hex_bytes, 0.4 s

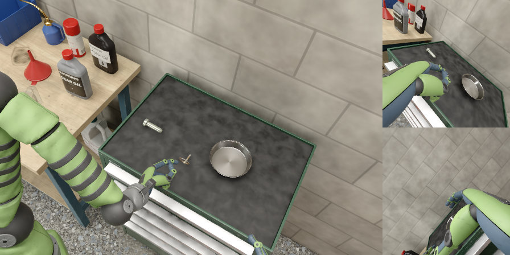R 136 775 185, -40 11 91, 91 -6 40, 118, tips 15 -28 141, 23 110 144, 6 110 144. L 30 914 420, 80 58 14, 31 -21 -93, 0, tips 35 -91 108, 30 -119 144, 5 -30 67. Camera 1031, 6 82 57, 100 -7 0

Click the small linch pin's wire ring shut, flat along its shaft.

8008007FF8008008000008008008008008008008008008007AF83A8D8B508CF6C3FFF800800800800800800800800800
